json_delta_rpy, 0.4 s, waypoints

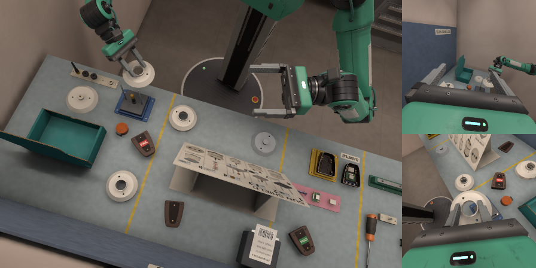R 525 -205 200, 7 69 -72, 99 -11 0, 41. L 526 183 477, 54 -84 -7, -84 -54 -7, 110. Base. Camera 883 186 1030, -32 -9 -94, -54 84 11

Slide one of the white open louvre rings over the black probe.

{"right": {"position": {"x": 59.0, "y": 2.8, "z": -8.9}, "rotation": {"roll": -0.1, "pitch": -0.1, "yaw": -0.1}, "grip": 0.29}, "left": {"position": {"x": 0.8, "y": 0.6, "z": -0.5}, "rotation": {"roll": -0.1, "pitch": 0.0, "yaw": 0.0}}}
